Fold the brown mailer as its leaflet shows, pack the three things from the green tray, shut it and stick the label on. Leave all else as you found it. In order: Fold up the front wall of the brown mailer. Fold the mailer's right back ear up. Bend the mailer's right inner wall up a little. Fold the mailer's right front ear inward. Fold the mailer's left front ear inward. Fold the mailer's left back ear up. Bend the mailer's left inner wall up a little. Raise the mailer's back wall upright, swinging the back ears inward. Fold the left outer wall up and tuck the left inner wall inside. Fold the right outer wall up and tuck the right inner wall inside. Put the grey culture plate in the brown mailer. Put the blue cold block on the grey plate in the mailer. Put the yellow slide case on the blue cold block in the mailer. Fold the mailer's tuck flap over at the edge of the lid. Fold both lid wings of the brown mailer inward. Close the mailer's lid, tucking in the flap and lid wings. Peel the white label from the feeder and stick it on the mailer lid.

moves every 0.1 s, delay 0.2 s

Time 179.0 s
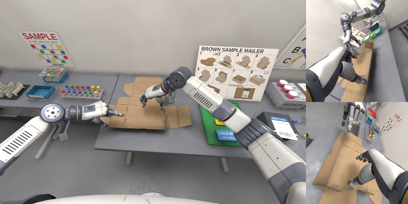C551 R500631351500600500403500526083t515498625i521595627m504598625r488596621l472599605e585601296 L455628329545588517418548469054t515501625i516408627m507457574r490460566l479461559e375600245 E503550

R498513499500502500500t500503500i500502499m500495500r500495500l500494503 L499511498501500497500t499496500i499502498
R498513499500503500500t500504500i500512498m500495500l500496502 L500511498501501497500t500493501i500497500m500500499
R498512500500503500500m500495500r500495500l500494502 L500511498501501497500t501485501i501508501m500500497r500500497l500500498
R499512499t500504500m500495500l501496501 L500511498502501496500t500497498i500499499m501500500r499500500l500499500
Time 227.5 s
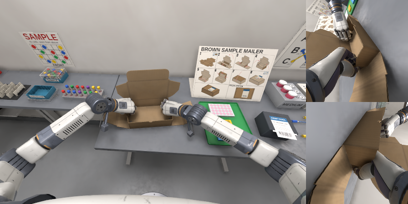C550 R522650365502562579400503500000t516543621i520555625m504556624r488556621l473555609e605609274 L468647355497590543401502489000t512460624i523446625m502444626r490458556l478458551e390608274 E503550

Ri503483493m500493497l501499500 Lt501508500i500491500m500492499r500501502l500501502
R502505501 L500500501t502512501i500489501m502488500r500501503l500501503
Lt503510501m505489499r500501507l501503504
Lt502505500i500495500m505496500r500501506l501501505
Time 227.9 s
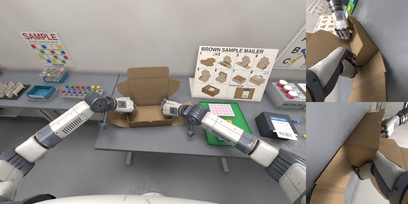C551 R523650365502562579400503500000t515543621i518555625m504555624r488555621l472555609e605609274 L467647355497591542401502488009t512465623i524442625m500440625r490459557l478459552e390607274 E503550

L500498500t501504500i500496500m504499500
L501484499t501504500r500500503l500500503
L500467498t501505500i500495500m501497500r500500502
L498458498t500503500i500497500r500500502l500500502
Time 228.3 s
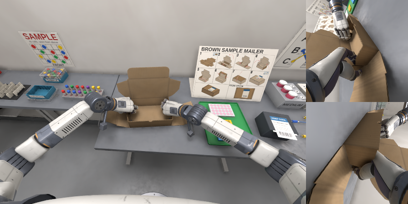C551 R523650365502561579400503500000t515543621i519555625m504555624r488555621l473555609e605609273 L467646355497591542401502488025t515473624i523434625m506433625r490460564l479460557e390607275 E503550

Rl499499500 L492458496498500499500t500503500i500496500m500496500
L478461493496501495500
L462466489494501490500t500503500i500496500m500497500
L451474488493500487500
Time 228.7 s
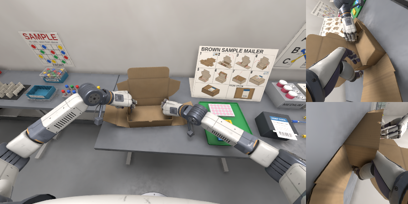C551 R523650365502561579400503500000t515543621i519555625m504555624r488555621l472554609e605609273 L465630353498591541401503488033t515477624i524429625m506429625r490460566l478461559e385600276 E503550

Rt504519492i501482492m501493496r500498499l500498499 L448483487492500487500t500504500i500497500m500497500
L446496489492500487500i500498500
L446508490492500487500t500504500i500497500m500496500
Rt503521491i495486494m500494497r500499500l500499500 L445518490492500487500
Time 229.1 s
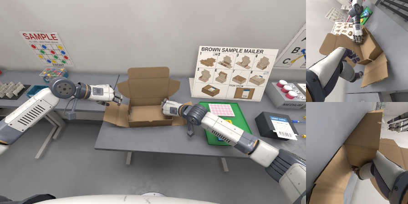C551 R523649365502561579400503500000t515542622i523554625m504555624r488555621l472553609e605609274 L447620348513594533402518488040t515480624i524426625m506426625r490460566l478460559e372589263 E503550

L448521491492500488500
L466515494495501492500
Ri498484493r500498499l502498500 L486507498
hold
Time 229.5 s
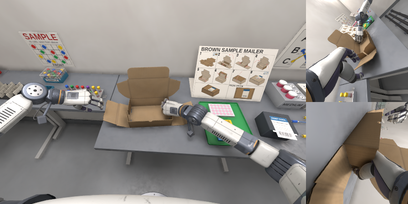C550 R523649365502561579400503500000t515542622i521554625m504554624r488555621l471553609e605609274 L426627343529593523407533486046t515483624i524423625m506423625r490460566l478460559e369587254 E503550

hold
hold
hold
hold
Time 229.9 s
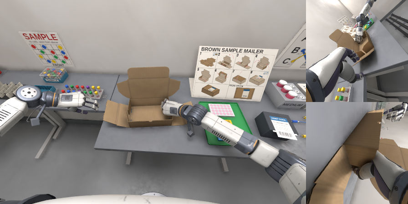C551 R523649365502561579400503500000t515542622i521554625m504554624r487555621l472553610e605609274 L425627343531592523407534486046t515484624i524423625m506423625r490460566l478460559e368587254 E503550

L502500501
hold
hold
hold
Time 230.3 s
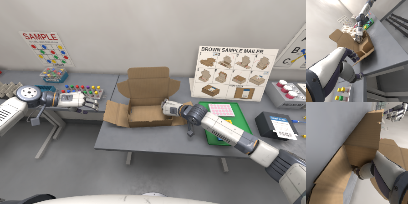C551 R523649365502561579400503500000t515542622i522554625m504554624r487554621l472553610e605609274 L425627343531592523407534486046t515484624i524423625m506423625r490460566l478460559e368587254 E503550

L503513503
L507526506499501500500
Rt505521490i498483492r500499500 L509534508499502500500
L511530509500502499500
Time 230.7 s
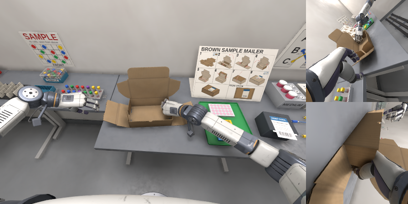C550 R523649365502561579400503500000t515542622i522554625m504554624r487554621l472553610e605609274 L426632344531593522407534487046t515484624i524423625m506423625r490460566l478460559e370590255 E503550

L520514506501501498500
L531497504501500497500
Rt505520491m501495498r501498499 L539486503500500496500
L542485502500500496500i501496500
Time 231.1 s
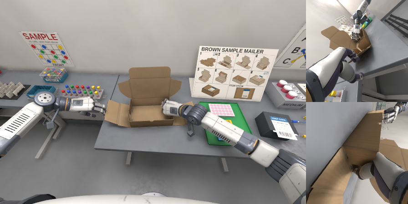C551 R523650365502561579400503500000t515543622i517555625m504554624r487554621l473552609e605609274 L433637346534592522408537488044t515484624i523426625m506423625r490460566l478460559e375597258 E503550

L541484503500500496500
Ri503482492 L540484503
L538487504500500500500t500500501
L537492504500500502500
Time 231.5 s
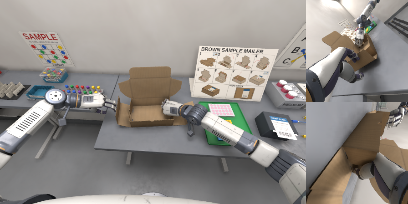C551 R523650365502561579400503500000t515542622i517555625m505554624r488553620l473552609e605609274 L449631347538590522410541488046t515484624i524422625m506422625r490460566l478460559e378600262 E503550

L534496504500500502500
L532499503m500499501
L528506502i499500500
L525513502t500499500m500501500e511509508
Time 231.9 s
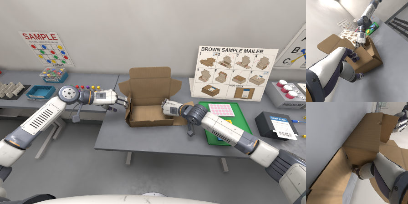C551 R523650365502561579400503500000t515542622i518555625m505554624r488553620l473552609e605609273 L462628348536590522409539489046t515484625i524422625m506422625r490460566l478460559e382603268 E503550

L519518502i500501501
L514520502500500501500t500497500i500503501m500504500
L509520502500500502500t501493499i500501500m500504499
L505520502499500502500t501486497i500504499m500507498r500500497l501500498
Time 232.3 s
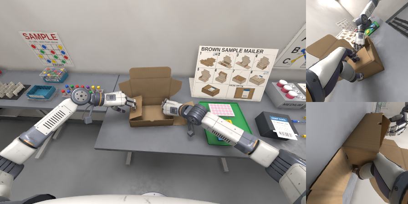C551 R523650365502561579400503500000t515542622i518555625m505554624r488553620l473552609e605609274 L470634348536590522409539489043t515483625i523426625m506424625r490460566l478460559e387606270 E503550

L500522502t502479495i499509498m500510497
L499524501t501489498i500506500m500506499r500500497l501500497
L498525500500500503500t500500501i500502500m500502500r500500497l500500498
L499524500499500505500t500505502m500500501r500499498
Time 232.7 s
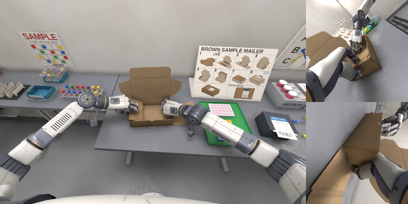C550 R523650365502561579400503500000t515542622i518555625m505554624r488553620l473552609e605609274 L472641349535591522408538488022t516467622i523431624m506431624r490460563l479460557e389609270 E503550

Ri501481491 L499520501499500507500t500500501i500502500m500503500
L498516502499500508500t500496500i500504500m500505500
L497516501498500508500t500494499i500505500m500506499
Rt503520491i497484493 L498515500497500509500t500493498i500506499m499507499
